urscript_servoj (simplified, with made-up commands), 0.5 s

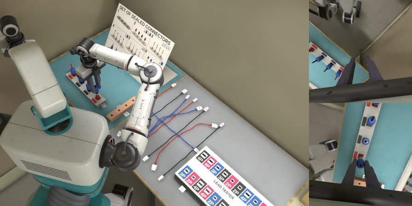R joints 105 5 -93 85 -75 90 -165, 424 40 99, 0 0 -100, 90 -44 0, 24. L joints 120 65 -90 112 112 -110 -110, 371 311 194, 0 0 -100, -33 94 0, 34. Torso joints 248. Base. Camera -412 -464 1278, 57 15 -81, 26 -97 0
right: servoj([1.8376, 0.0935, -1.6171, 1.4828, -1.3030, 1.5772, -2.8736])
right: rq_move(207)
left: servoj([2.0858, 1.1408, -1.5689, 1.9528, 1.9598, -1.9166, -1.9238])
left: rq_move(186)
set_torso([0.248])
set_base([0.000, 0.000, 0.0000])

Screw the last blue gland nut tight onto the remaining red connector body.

right: servoj([1.7785, 0.0952, -1.6586, 1.5105, -1.3599, 1.5189, -2.8566])
right: rq_move(223)
set_base([0.000, 0.000, 0.0001])
